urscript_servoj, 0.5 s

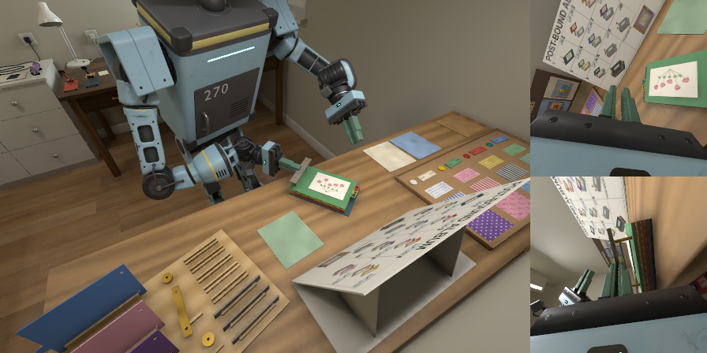R joints 33 19 -73 114 -67 -60 -10, 411 20 59, 96 27 0, 0 0 -100, 3. L joints 62 40 -44 128 -151 72 -29, 531 127 183, 76 -36 -54, -62 -13 -78, 10. Torso joints 456. Base. Camera 803 -449 600, -55 47 -69, 67 74 -3
servoj([0.5764, 0.3315, -1.2686, 1.9898, -1.1670, -1.0534, -0.1812]) # right
rq_move(248) # right
servoj([1.0780, 0.6935, -0.7767, 2.2331, -2.6311, 1.2562, -0.5055]) # left
rq_move(231) # left
set_torso([0.456])
set_base([0.000, 0.000, 0.0000])

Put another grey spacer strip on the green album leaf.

servoj([0.5736, 0.3306, -1.2682, 1.9786, -1.1748, -1.0488, -0.1704]) # right
rq_move(255) # right
